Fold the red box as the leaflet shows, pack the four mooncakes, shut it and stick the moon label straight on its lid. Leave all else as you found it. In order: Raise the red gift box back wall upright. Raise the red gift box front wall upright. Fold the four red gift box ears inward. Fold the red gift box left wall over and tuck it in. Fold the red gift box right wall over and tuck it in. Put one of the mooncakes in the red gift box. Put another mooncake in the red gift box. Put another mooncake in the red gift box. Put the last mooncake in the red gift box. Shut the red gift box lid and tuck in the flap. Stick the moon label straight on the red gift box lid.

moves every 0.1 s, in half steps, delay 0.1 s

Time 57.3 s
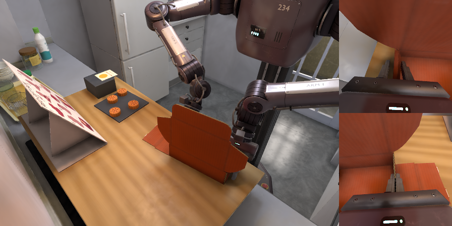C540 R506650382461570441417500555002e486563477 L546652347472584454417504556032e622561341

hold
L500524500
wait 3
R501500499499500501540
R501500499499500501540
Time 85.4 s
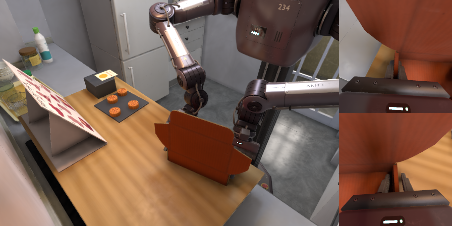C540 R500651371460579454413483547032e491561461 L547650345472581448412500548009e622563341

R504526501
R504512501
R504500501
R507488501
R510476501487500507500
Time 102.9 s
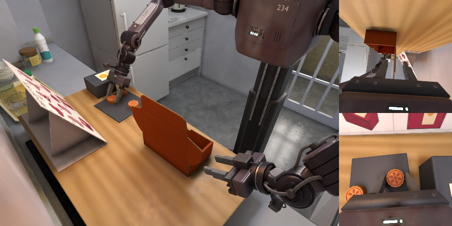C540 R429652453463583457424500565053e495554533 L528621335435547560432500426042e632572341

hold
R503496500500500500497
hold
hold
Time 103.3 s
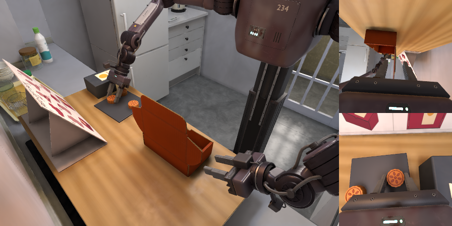C540 R429652453464583458424500565048e495554533 L528621336435547560432500426042e632572341

hold
R503466500
R507432496
R525420475
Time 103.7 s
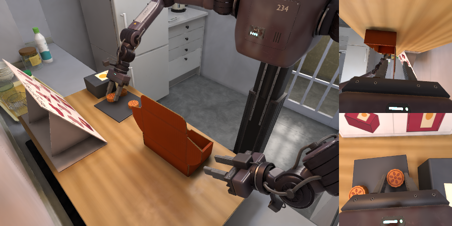C540 R429645452464583457424500565048e497553536 L527621336435547560432500426042e632572341

R548428449
R568454424
R581480405
R588492401
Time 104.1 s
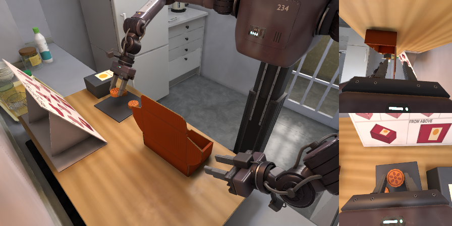C540 R442634437464583458424500565048e495551533 L528621336435547560432500426042e632572341

R588492401500502500500e460492429
R589492402e458488415
R589490402e463488404
R589492402500502500500
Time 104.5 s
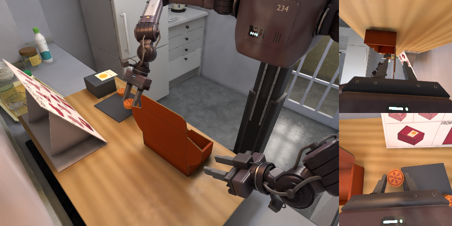C540 R461633415463583458425500566047e487549516 L528621335435547560432500426042e632572341

R588492401
R588492401
R586494402e494498370
R585496404500502500500
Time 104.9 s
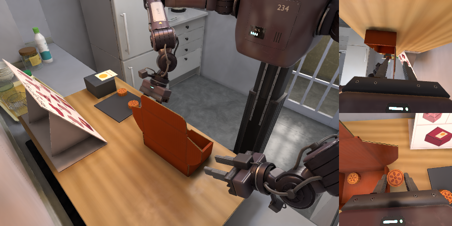C540 R481632393463583459425500567047e484549490 L528621335435547560432500426042e632572341

R579506412
R554538443
R520570477
R500578497
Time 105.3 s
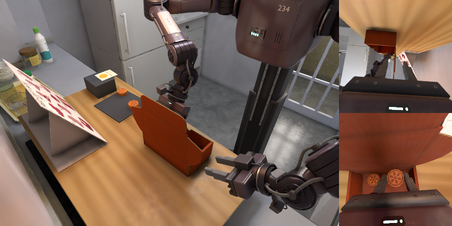C540 R492640379462583459426500568047e487554471 L528621335435547560432500426042e632572341

R496570501
R494552500
R496532499e506512489
R499512499e503502492
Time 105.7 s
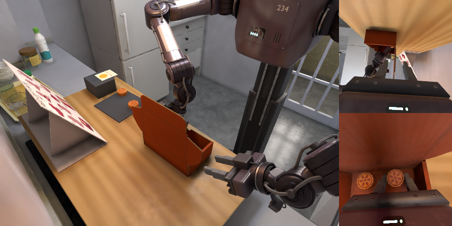C540 R491652378463583459426500567047e488559469 L528621335435547560432500426042e632572341

hold
hold
R499500504
R499500504500500500519
hold
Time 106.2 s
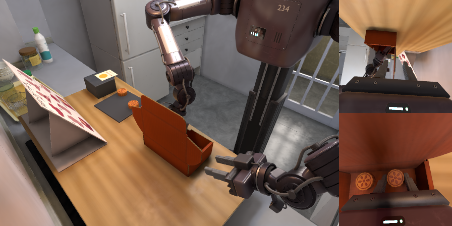C540 R491652378463583459426500567048e488560469 L528621335435547560432500426042e632572341

hold
hold
hold
hold
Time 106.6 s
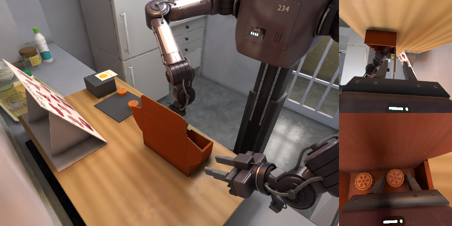C540 R491653378463583459426500567065e488560469 L528621335435547560432500426042e632572341

R503492503
R504468504
R503440506
R504420510
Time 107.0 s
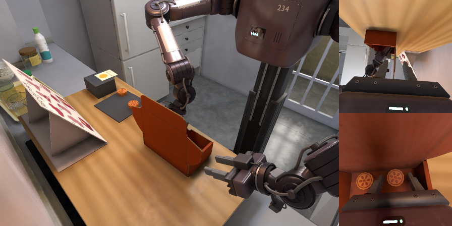C540 R491648378462583459426500567066e487557470 L528621335435547560432500426042e632572341

R501412518
R480436551506500494500
R456468586513500490500e484472575
R442490603514498489500e486482591
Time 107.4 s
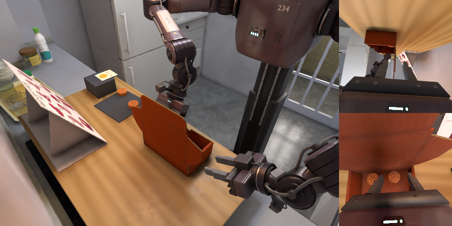C540 R489633386465585461426500567066e484549482 L528621335435547560432500426042e632572341

R439502609513498487500e493488595
R441506610514498486500
R441504607516498487500
R442504606514500489500
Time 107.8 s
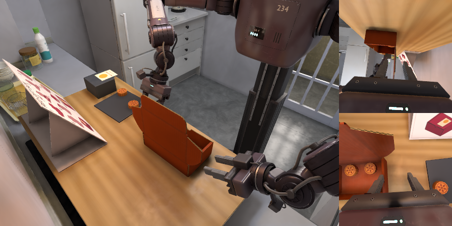C540 R475633410474592470425500566066e484548504 L528621336435547560432500426042e632572341

R442504606514500489500
R442504606514498489500
R445506600514498489500
R458518576510500490500
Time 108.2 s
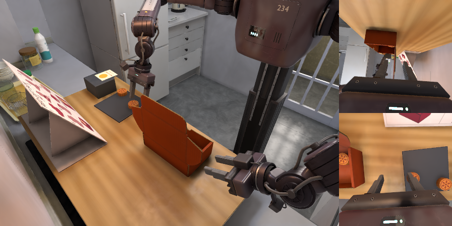C540 R462634433483596480424500565066e488548519 L528621335435547560432500426042e632572341

R475526548507500493500
R490518524
hold
hold
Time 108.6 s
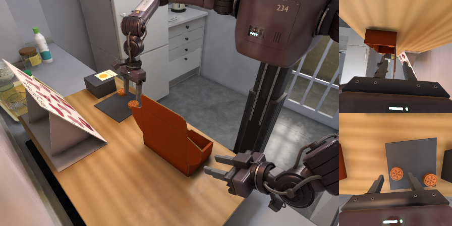C540 R456639442487598484424501565066e489549521 L528621335435547560432500426042e632572341

hold
R503530503e496498484
R503560506e492508483
R501562504
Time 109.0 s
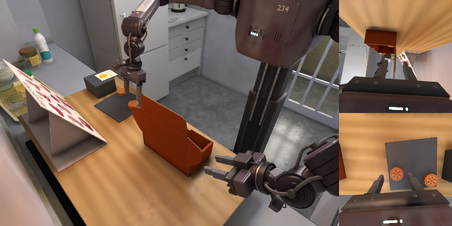C540 R457643442487598484424500565066e488550519 L528620335435547560432500426042e632572341

R500550503
R501528501
hold
hold
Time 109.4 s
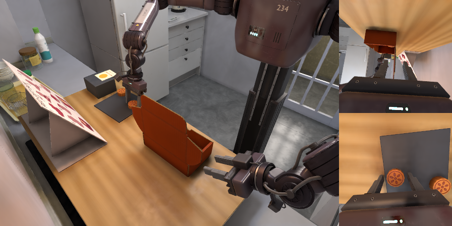C540 R456652443487598484424500565066e488552518 L528621335435547560432500426042e632572341

hold
R501498501500500500497
R501498501500500500496
hold
R503498500
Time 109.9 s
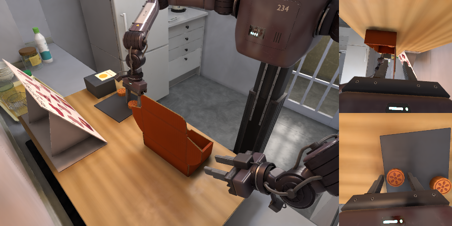C540 R456652443487598484424500565066e488552518 L528621335435547560432500426042e632572341

hold
R503498500500500500497
hold
R501498501500500500497
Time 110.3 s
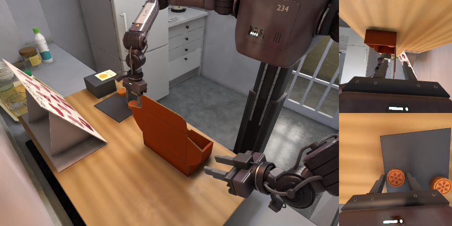C540 R456652442487598484424500565059e488552518 L528621335435547560432500426042e632572341

hold
R501498501501500501497
hold
R504498501499500501497
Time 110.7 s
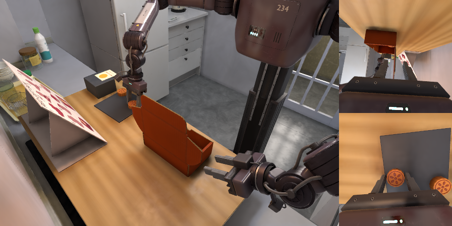C540 R456652442487598485424500565053e488552517 L528621335435547560432500426042e632572341

hold
R501498501500500500497
hold
R503498500
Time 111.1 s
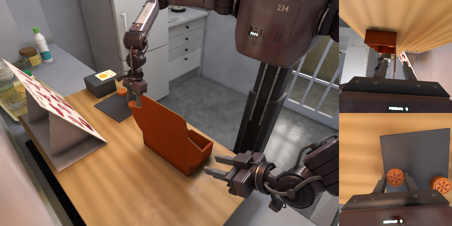C540 R456652443486598484424500565048e488552518 L528621336435547560432500426042e632572341

hold
hold
R501468501
R506436497
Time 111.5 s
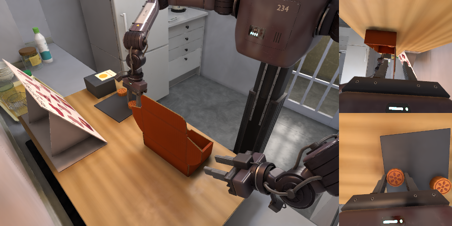C540 R456650443486598485424500565048e488552518 L528621335435547560432500426042e632572341

R521422479
R542426460
R566448434
R582474415500502500500e479482422
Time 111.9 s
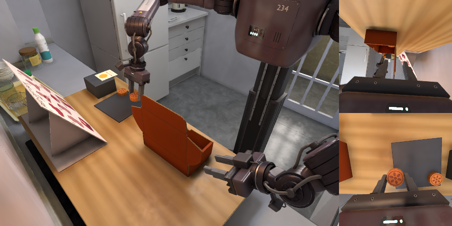C540 R465635434486598484424500565048e487548515 L528620336435547560432500426042e632572341

R586488408e479486405
R589488408
R592492411
R589492411500502500500
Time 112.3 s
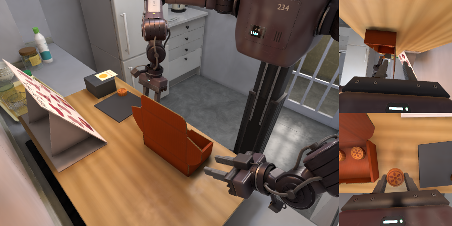C540 R482633416486598484425500566048e484546501 L528621335435547560432500426042e632571341

R588492412e508494384
R589494411e518492383
R588494409e531478381
R586496411499502499500e540484387
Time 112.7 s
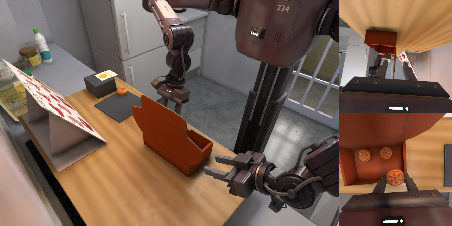C540 R501632396486598485425500566048e486545476 L528621335435547560432500426042e632572341

R582504415e545504395
R572518428e548516407
R544546456
R514568486
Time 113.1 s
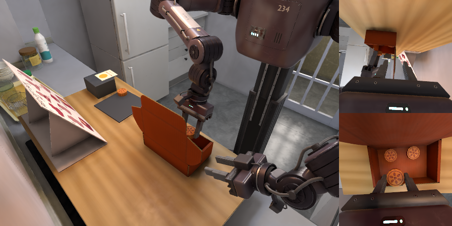C540 R518637377486598485426500567048e497546450 L528621335435547560432500426042e632572341

R497574500
R493566501
R494548500e507540493
R497528497
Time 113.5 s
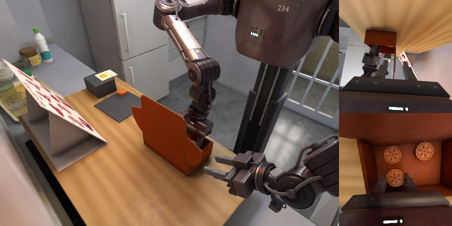C540 R517652376486598485426500567048e498555449 L528621335435547560432500426042e632572341

R500512500
hold
hold
hold
